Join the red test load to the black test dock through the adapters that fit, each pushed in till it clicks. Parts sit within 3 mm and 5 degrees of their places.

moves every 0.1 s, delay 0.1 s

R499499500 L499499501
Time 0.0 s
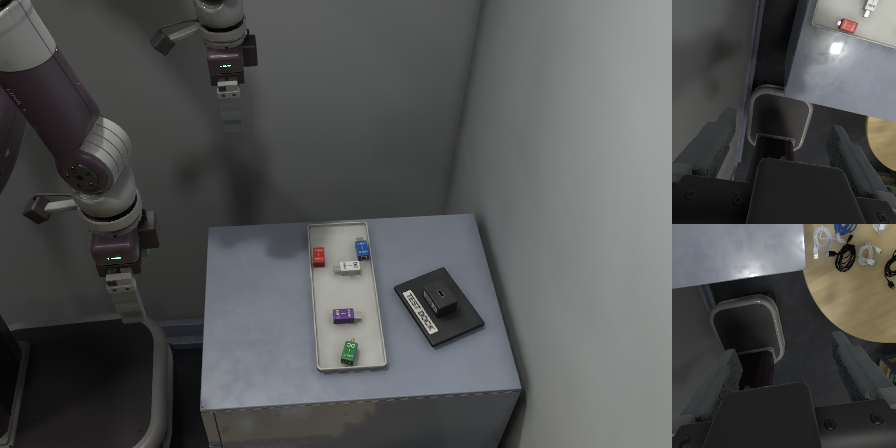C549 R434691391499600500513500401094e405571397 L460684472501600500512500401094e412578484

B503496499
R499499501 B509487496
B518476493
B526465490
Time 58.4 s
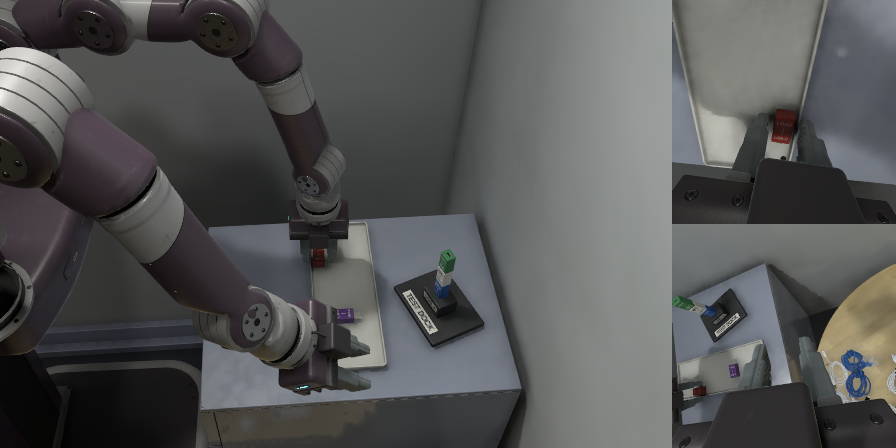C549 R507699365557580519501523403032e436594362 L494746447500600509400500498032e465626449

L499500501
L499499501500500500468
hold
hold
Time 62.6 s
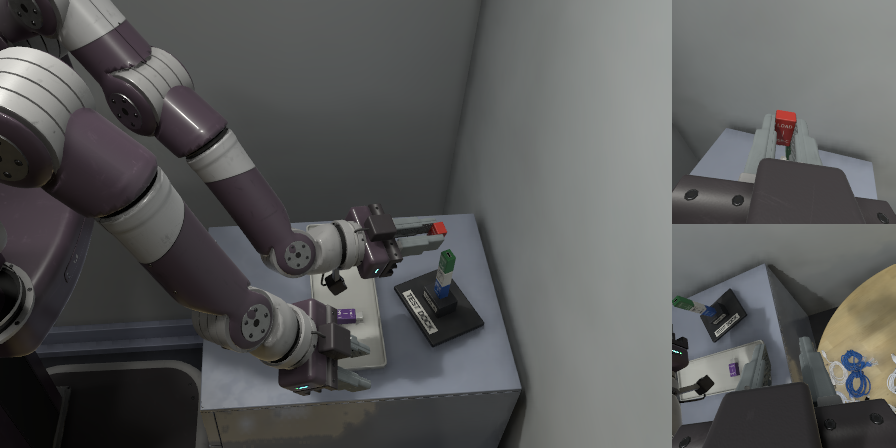C549 R507699365557580519501523403032e436594362 L540702423591519537534513407019e442650431

L509504499494495489500
Re502500500 L505503501496497492500e509513494
hold
hold
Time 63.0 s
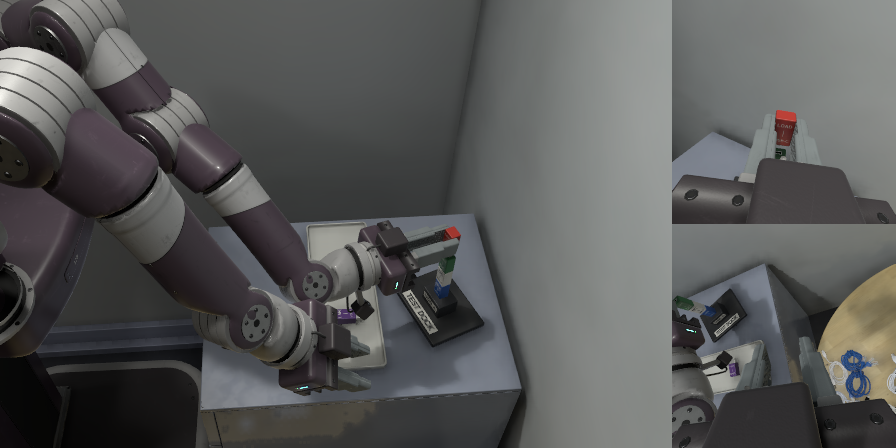C549 R507699365557580519501523403032e436594362 L544704423590509542542500409019e445657428

L498500501500500500500
hold
hold
hold
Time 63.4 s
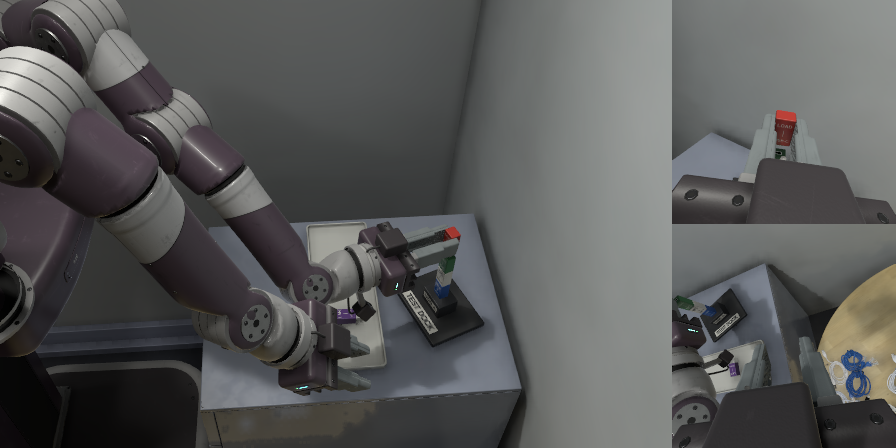C549 R507699365557580519501523403032e436594362 L543704423590509542542500409019e445657428

hold
L500499501
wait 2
L499498501
hold
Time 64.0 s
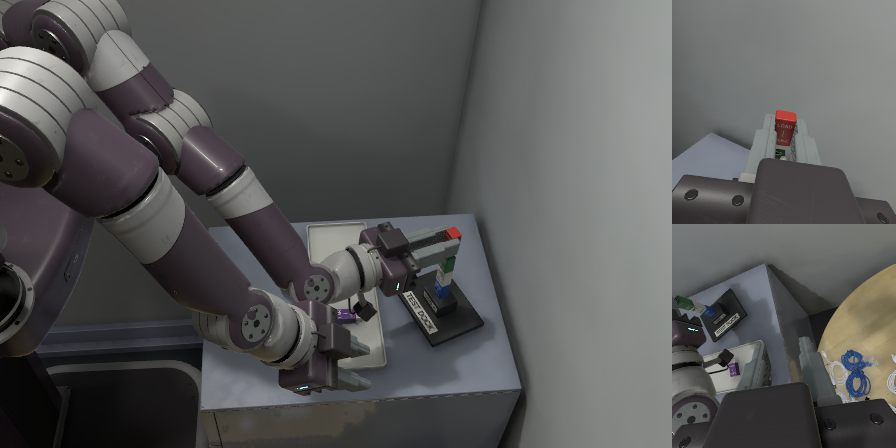C549 R507699365557580519501523403032e436594362 L544704423590509542542500409019e445657428

L499499501
L498503501
L498506502499500501500
L498505501
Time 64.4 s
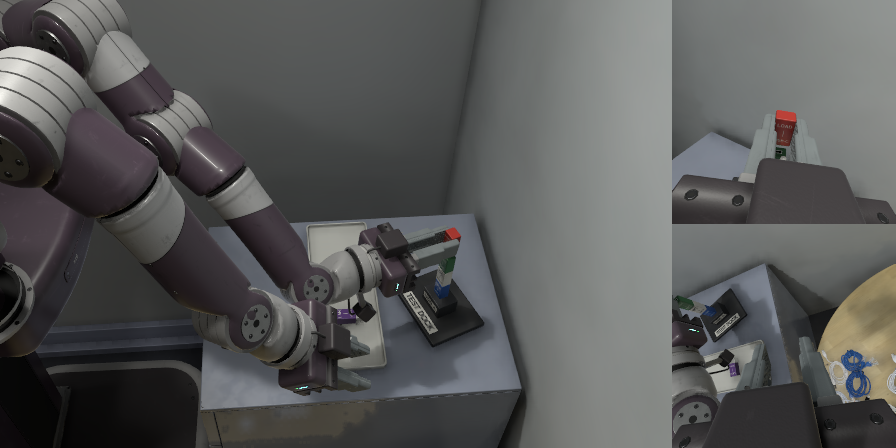C549 R507699365557580519501523403032e436594362 L543705423590510542542500409019e445658428

L499503501
L499501501
L499500501
hold
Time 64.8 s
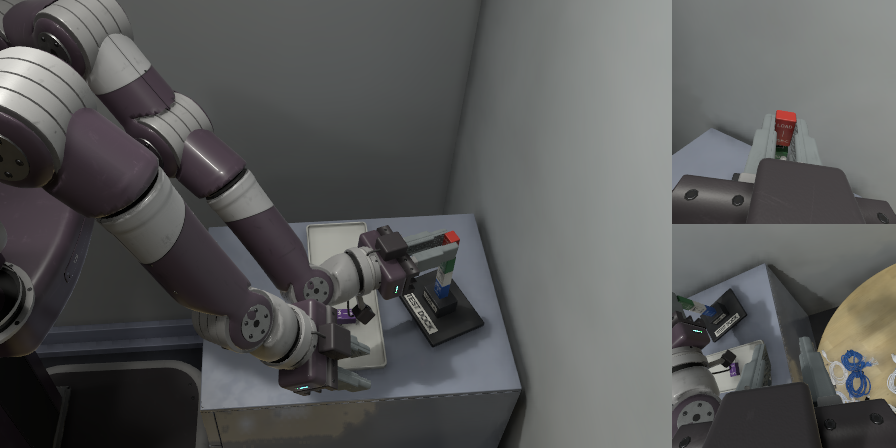C549 R507699365557580519501523403032e436594362 L543707423590510542542500409019e445658428

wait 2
L499500501
L499501501
L499502500
L499503500
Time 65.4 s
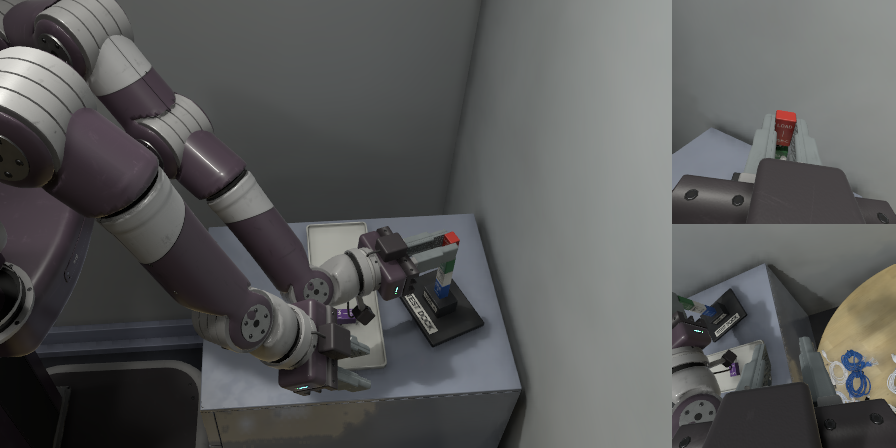C549 R507699365557580519501523403032e436594362 L543707423590510542542500409019e446659428

L499503501
L499503501
hold
hold
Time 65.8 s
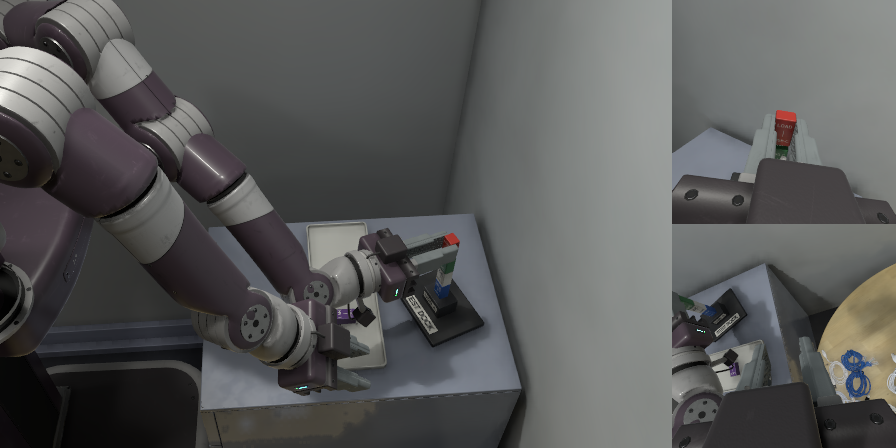C549 R507699365557580519501523403032e436594362 L544707423590509542542500409019e446660428

L499504501
L499506501
L499507501499500502500e504499498
L498508502e504497498
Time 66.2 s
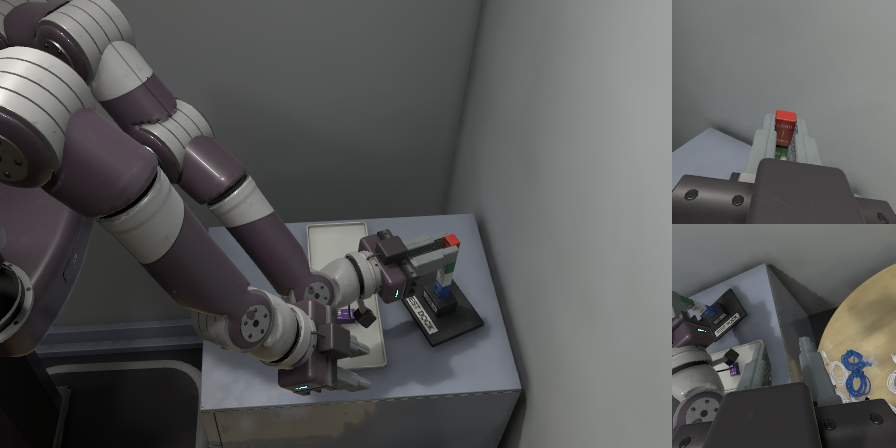C549 R507699365557580519501523403032e437594362 L544708422590509542542499409019e446660428

L498509502e502500499
L499508502
L498509501
hold
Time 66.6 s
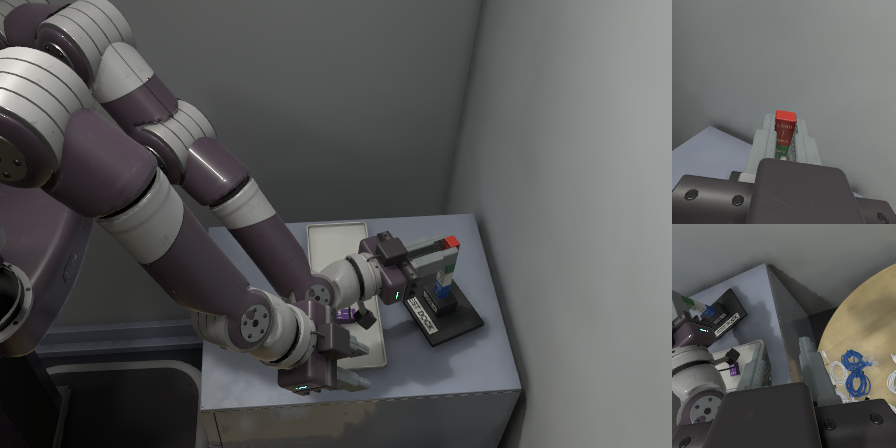C549 R506699365557580519501523403032e437594362 L544709422590508542543499410019e447661427

L498506502
L499502502500500502500
L499499502
L499497501
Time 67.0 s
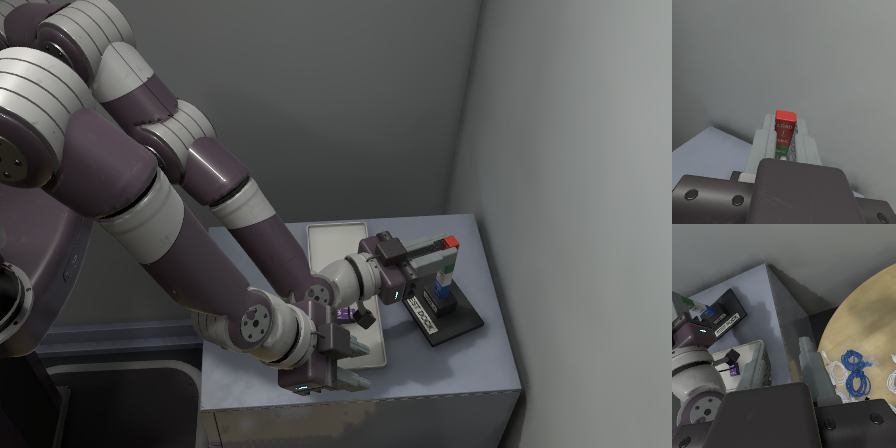C549 R507699365557580519501523403032e437594362 L544709423590509542543500410019e447660427

hold
hold
hold
hold
L499499501500500500500
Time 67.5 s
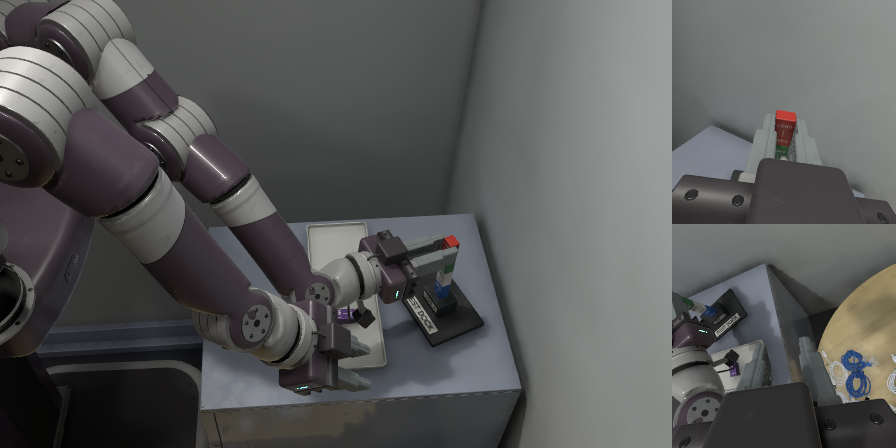C549 R507699365557580519501523403032e436594362 L544709423590510542543500410019e447659427

hold
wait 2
L499499501500500500515
L499499501500500500513
hold
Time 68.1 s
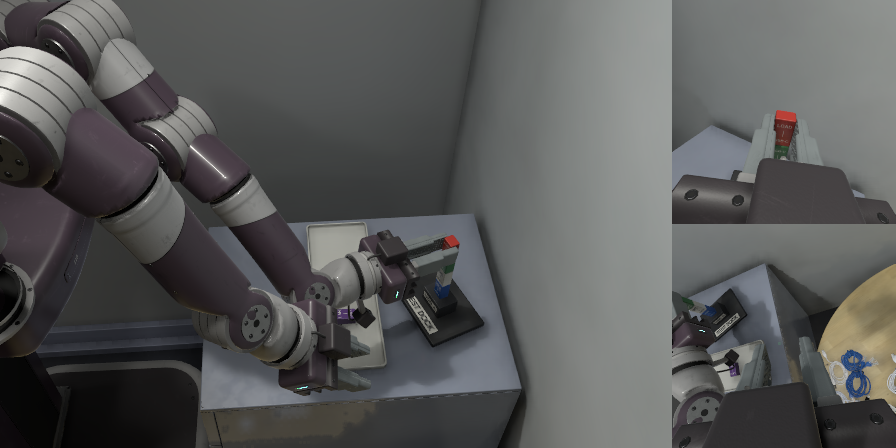C549 R507699365557580519501523403032e436594362 L544709423590510542543500410032e447659427

L498499501
hold
L491495497500500499500
L481491492
L473486488
